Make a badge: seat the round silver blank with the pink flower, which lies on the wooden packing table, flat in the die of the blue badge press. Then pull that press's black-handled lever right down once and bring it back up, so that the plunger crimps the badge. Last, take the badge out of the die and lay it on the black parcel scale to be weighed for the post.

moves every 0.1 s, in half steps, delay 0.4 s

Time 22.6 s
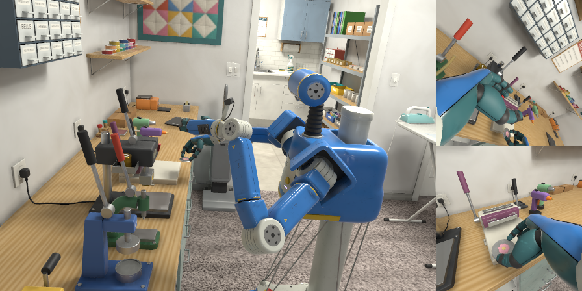C519 R476639607452571448428501569024t516521624i515575625m506544566e547633687 L486577539480505598595476520046t515484624i521423625m504422625e543637455

B500570500
B500568500
B500566499
B500564499
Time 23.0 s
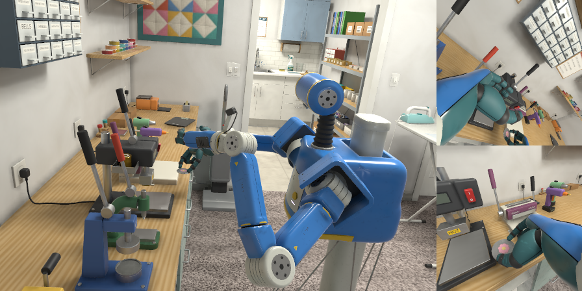C519 R477639575451571449428500569024t516521624i515575625m506544566e548633655 L487577507480505598595476520046t515484624i521423625m504422625e544637423

B500562500
B500560500
B501558500
B501555500
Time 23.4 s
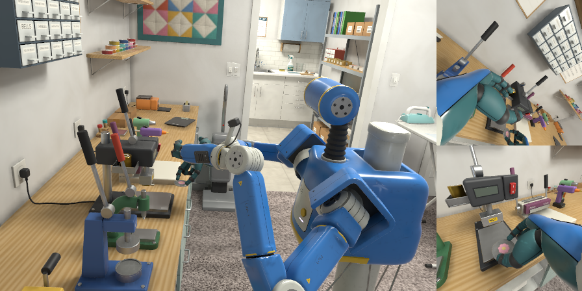C519 R478639546451571449428500569024t516521624i515575625m506544566e549633627 L487577478481505598595476520046t515484624i521423625m504422625e545637394

B500552500
B500550500
B500546500
B500543500
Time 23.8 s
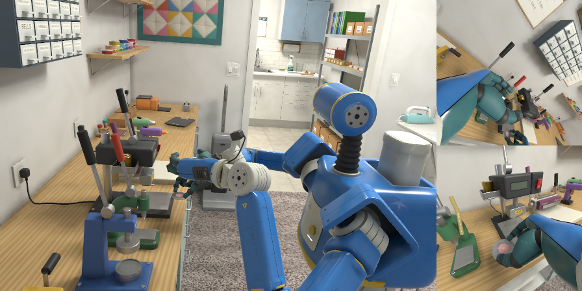C519 R478639521451571449428500569024t516521624i515575625m506544566e550633601 L488577453481505598595476520046t515484624i521423625m504422625e545637369

B500539500
L502496506500500500500 B500537499
B500534499
B500531500
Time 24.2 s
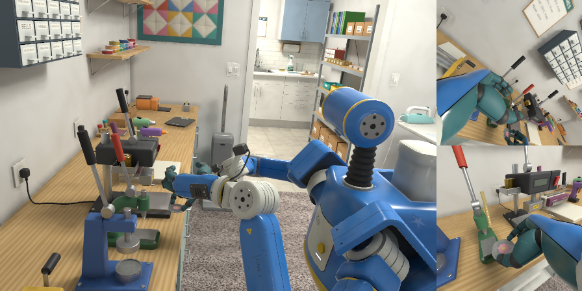C519 R479639499451571449428500569024t516521624i515575625m506544566e550633580 L488577431481505598595476520046t515484624i521423625m504422625e545637347

B500526500
B500523500
B500519500
B500516500
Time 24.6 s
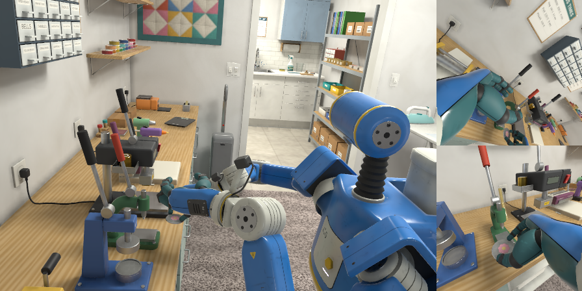C519 R479639484451571449428500569024t516521624i515575625m506544566e551633564 L489577415481505598595476520046t515484624i521423625m504422625e546637332

B500512500
B500509500
B500505500
hold
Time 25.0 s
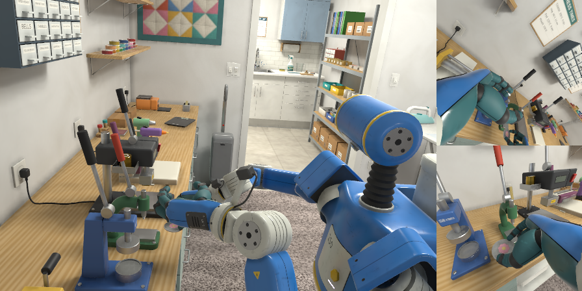C519 R479639473451571449428500569024t516521624i515575625m506544566e551633554 L489577405481504598595476520046t515484624i521423625m504422625e546637322

hold
hold
hold
hold
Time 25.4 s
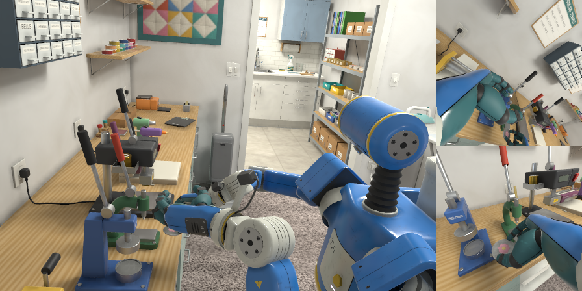C519 R479639469451571449428500569024t516521624i515575625m506544566e551633550 L489577401481504598595476520046t515484624i521423625m504422625e546637318

hold
R487510492
R472524486
R457538479
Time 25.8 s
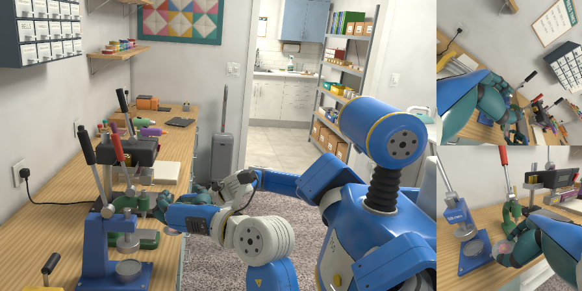C519 R479639470451571449428501569024t516521624i515575625m506544566e551633550 L489577402481505598595476520046t515484624i521423625m504422625e546637318

R452542475
R455542476
R459536478501500502500
R468526484
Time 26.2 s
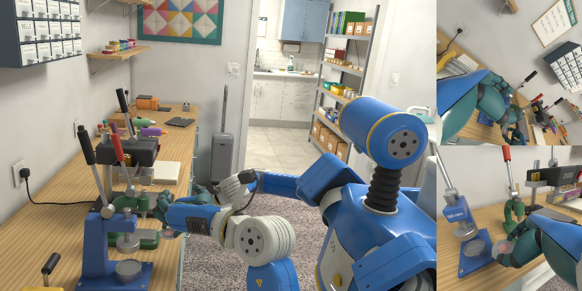C519 R475643468451571449428501569024t516521624i515575625m506544566e549635548 L489577402481505598595476520046t515484624i521423625m504422625e546637318

R479518488
R491510494
hold
hold
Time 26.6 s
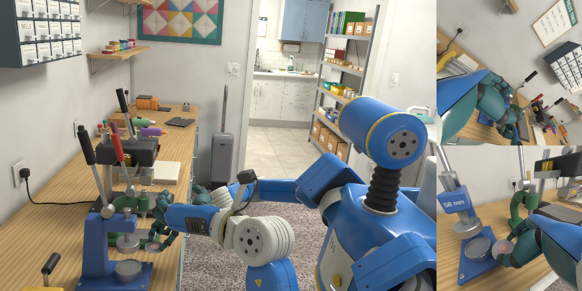C519 R466651463451571449428500569024t516521624i515575625m506544566e545641542 L489577402481505598595476520046t515484624i521423625m504422625e546637318

hold
hold
hold
hold
hold
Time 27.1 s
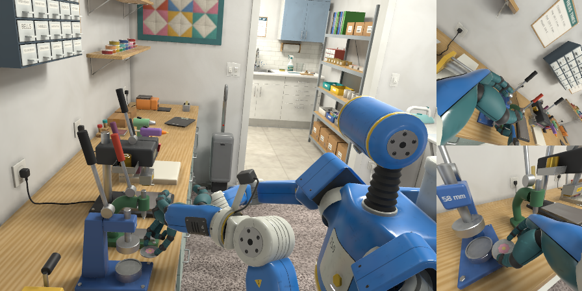C519 R464653462451571449428500569024t516521624i515575625m506544566e544642540 L489577402481505598595476520046t515484624i521423625m504422625e546637318

hold
R501496502
hold
R501496502
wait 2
R491498487e486496488
R478500474
R470502465
R470502465
R471502467
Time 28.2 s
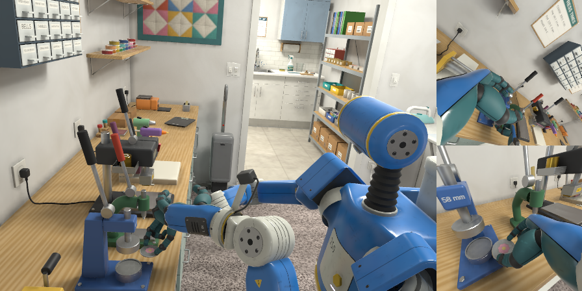C519 R464653462451571449428500569024t516521624i515575625m506544566e544642540 L489577402481505598595476520046t515484624i521423625m504422625e546637318

R472500468
R472500468
R474500472
R483506480
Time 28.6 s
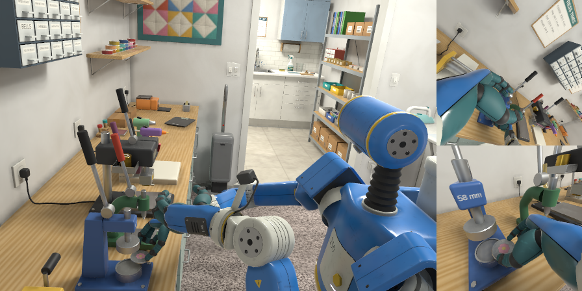C519 R457654455451571449428500569024t516521624i515575625m506544566e538643534 L489577402481505598595476520046t515484624i521423625m504422625e546637318

R494508492
R499508498
R501506502
hold
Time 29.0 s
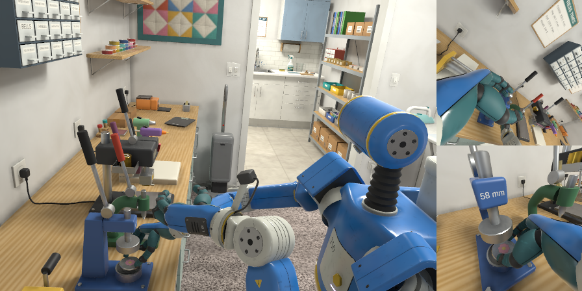C519 R452655449451571449428500569024t516521624i515575625m506544566e534644527 L489577402481505598595476520046t515484624i521423625m504422625e546637318

hold
R501500502
hold
hold
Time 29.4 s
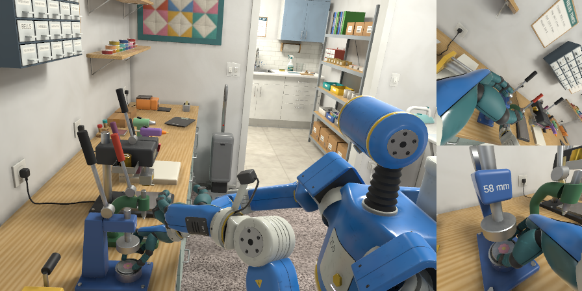C519 R451657448451571449428500569024t516521624i515575625m506544566e533645526 L489577402481505598595476520046t515484624i521423625m504422625e546637318

R501498502t500504499i501496500 L479496513
R501496502t499499500i500500501m500500504 L453494524
Rt499494500i500504500m500500506e497492502 L428492538
Rt499493500i500505500m500500506 L416492544
Ri500507500m500500505 L408490547
Rt500496500 L407490546
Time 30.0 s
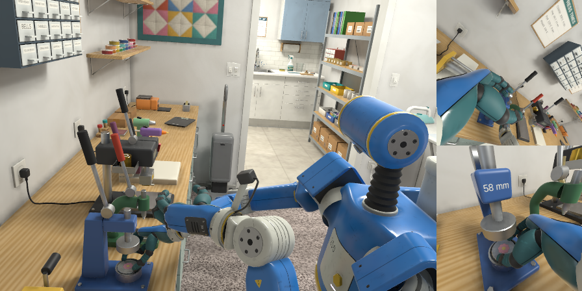C519 R451657448451571449428500569024t516521624i515575625m506544566e533645526 L488577402481504598595476520046t515484624i521423625m504422625e545637318

R506492501t500496500i500502500m500500502 L405490547
R508488504t499495500 L405490547
R519486516i500499500 L405490547
R531490529t500499500 L405490547
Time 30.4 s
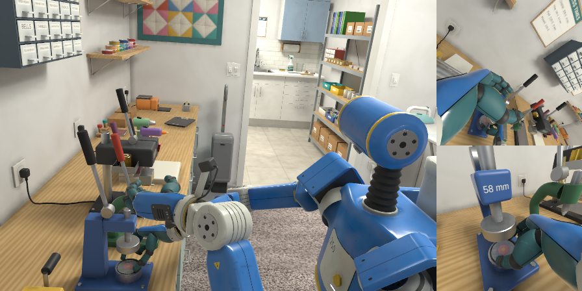C519 R451656449451571449428500569030t516516624i515579625m506544572e533644526 L471576410481505598595476519046t515484624i521423625m504422625e536633327

R543492543t500501500 L407490548
R551492549 L415490553
R563490553e548490559 L428492558
R575488552e553484563 L448494561
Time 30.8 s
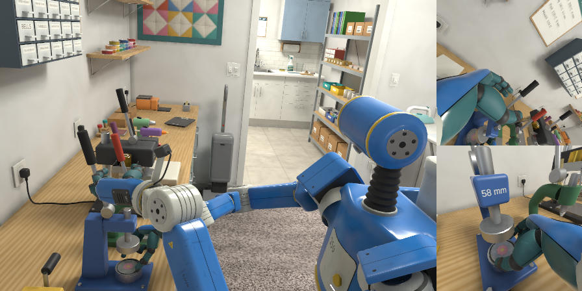C519 R452655450451571449428500569035t515512624i515581625m506544574e534643527 L451575419482505598595476519046t515484624i521423625m504422625e526628339

R579486547 L466496562
R573486538 L480496561
R554488527 L488498558
R539492519 L492500553
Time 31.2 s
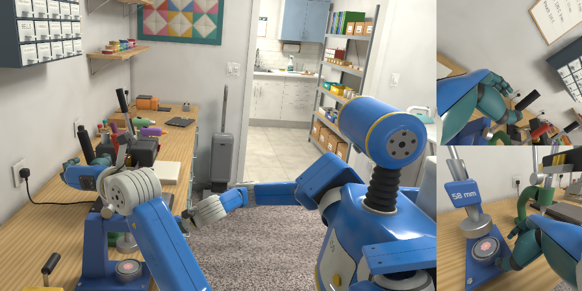C519 R462654459451571449428500569034t515513624i515580625m506544574e542643537 L433573429482505598595476519046t515484624i521423625m504422625e519621353

R521494509 L493500545502500499500
L494498536
L497498520
hold
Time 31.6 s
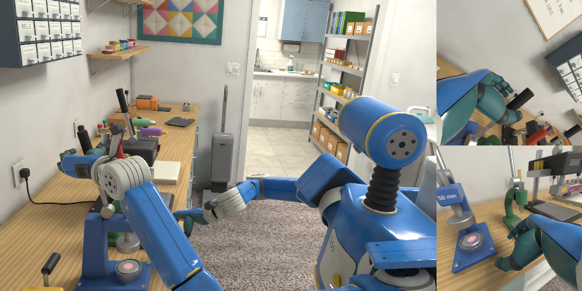C519 R476652468451570449428500569034t515513624i515580625m506544574e552640548 L428573442481505598595476519046t515484624i521423625m504422625e517617364

hold
hold
hold
hold
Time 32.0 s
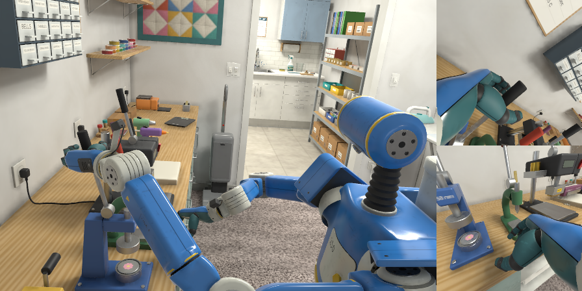C519 R478651469451571449428500569034t515513624i515580625m506544574e554639549 L426574450481505598595476519046t515484624i521423625m504422625e516615370

L505496496
hold
hold
hold
Rt500505500i500496500 Lt501494500i500505500m500505500
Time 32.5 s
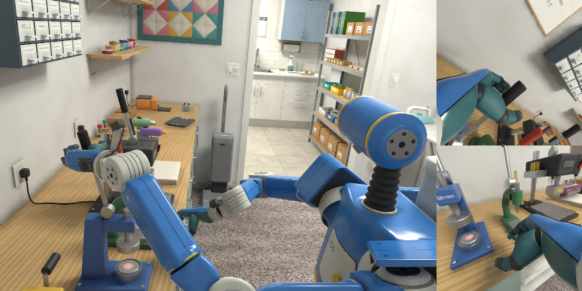C519 R478652469451571449428500569034t515513624i515580625m506544574e554639549 L426574450481504598595476519046t515484624i521423625m504422625e516615370

Rt500509499i500491499m500500499
Rt500504500i500496500m500500501 Li500505500
Rt501512498i501488498m500500499 Lt500496500i500505500m500505500
Rt500498501i500502501m500500501 Lt500497500i500505500
Lt500497500i500505500m500505500
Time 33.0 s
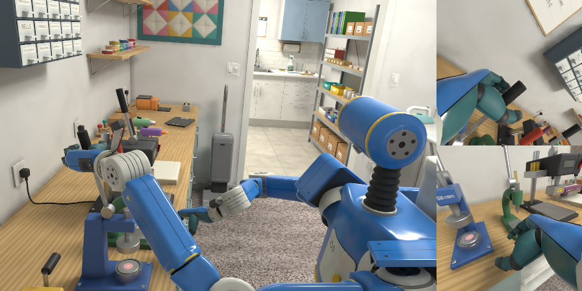C519 R478652469451571449428500569031t515515624i515578625m506544574e554639549 L426574450481504598595476519041t515481624i521425625m504425625e516615370

Ri499506501 Lt500496500i500505500m500505500
Rt500498500 Lt500496500i500505500
Lt500496500i500505500m500505500
Lt500496500i500505500m500505500
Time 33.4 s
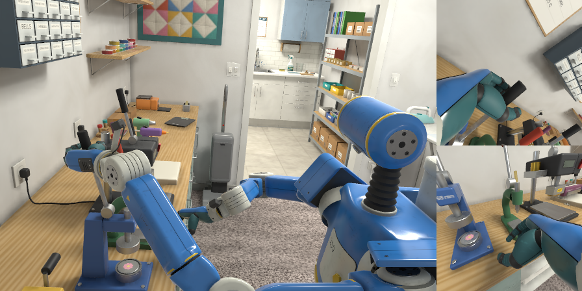C519 R478652469451571449428500569021t516522624i516572625m506543574e554639549 L426574450481504598595476519031t515477624i521431625m504430625e516615370

Lt500496500i500505500
Lt500496500i500505500m500505500
Lt500496500i500506500m500505500
Lt499496500i500506500m500505500
